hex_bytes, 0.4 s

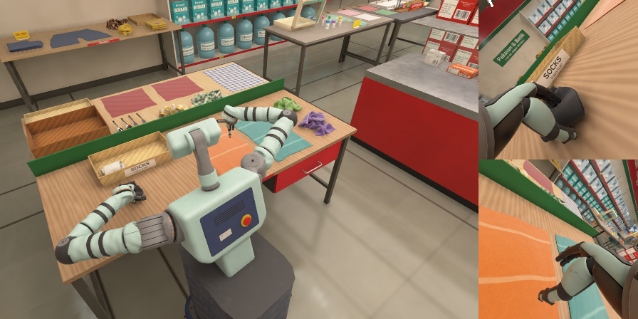R -46 912 1334, 0 100 0, 9 0 100, 59, tips 13 3 104, 18 75 106, 3 75 106. L -515 1043 965, -6 97 21, 27 22 -94, 54, tips 13 -6 105, 18 -72 106, 3 -73 105. Base. Camera 1814, 0 64 77, 100 0 0

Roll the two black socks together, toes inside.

8008008008008008004288008008008008008008008008007FD7F080380080080072F8037CD7FF8008417F98068357FB800800800
